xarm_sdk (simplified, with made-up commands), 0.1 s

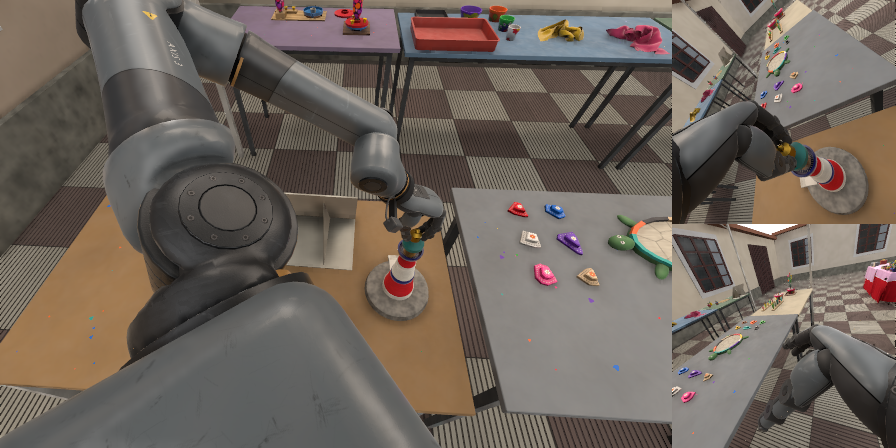R 422 -350 373, 47 58 -67, 81 -58 6, 96, tips 17 -13 122, 29 106 123, 6 107 125, -18 107 121. L 435 280 268, 1 1 -100, -94 34 0, 17, tips 17 -30 124, 25 -63 125, 6 -64 124, -14 -43 56. Base. Head 56 52. Camera 92 62 777, 34 51 -79, 83 -55 0
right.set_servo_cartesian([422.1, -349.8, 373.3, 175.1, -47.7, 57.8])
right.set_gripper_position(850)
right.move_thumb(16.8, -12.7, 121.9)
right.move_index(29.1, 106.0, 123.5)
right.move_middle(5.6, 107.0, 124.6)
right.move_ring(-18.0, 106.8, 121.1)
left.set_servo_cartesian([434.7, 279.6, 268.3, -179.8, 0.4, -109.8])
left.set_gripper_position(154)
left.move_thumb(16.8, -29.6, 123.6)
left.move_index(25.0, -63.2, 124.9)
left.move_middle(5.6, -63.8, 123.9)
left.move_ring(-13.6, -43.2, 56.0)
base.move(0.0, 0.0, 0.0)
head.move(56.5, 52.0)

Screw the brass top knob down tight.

right.set_servo_cartesian([422.1, -349.4, 373.4, 175.1, -47.7, 57.8])
left.set_servo_cartesian([434.8, 279.6, 268.2, -179.8, 0.4, -108.8])
left.set_gripper_position(31)
left.move_thumb(16.8, -33.1, 123.1)
left.move_index(25.0, -61.2, 124.9)
left.move_middle(5.6, -62.7, 124.0)
left.move_ring(-13.4, -42.8, 56.3)
